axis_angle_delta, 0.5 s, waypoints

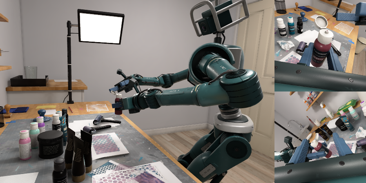R 469 270 220, 2 100 -9, 85 -6 -52, 61. L 422 339 150, 90 -32 -29, -33 -94 -1, 33. Camera 40 1054 344, 37 -92 -16, -92 -38 4

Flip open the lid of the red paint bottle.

right position: -0.5 -4.6 0.6; rotation: -0.15 -0.90 0.40 0.6
left position: 1.7 6.5 -1.3; rotation: 0.00 0.00 1.00 23.1; gripper: 0.0
